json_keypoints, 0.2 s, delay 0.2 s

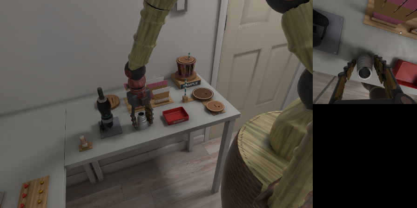R 577 202 29, 0 0 -100, 9 -100 0, 62. Base. Camera -70 489 667, 69 -39 -61, -53 -84 -6
{"arm": {"points": [577.1, 201.7, 148.9, 573.6, 242.8, 28.9, 580.8, 160.7, 29.0]}, "base": [0.0, 0.0, 0.000]}

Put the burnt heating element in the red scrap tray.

{"arm": {"points": [577.0, 202.7, 185.0, 573.8, 243.4, 64.9, 581.0, 161.3, 65.2]}, "base": [0.0, 0.1, 0.000]}
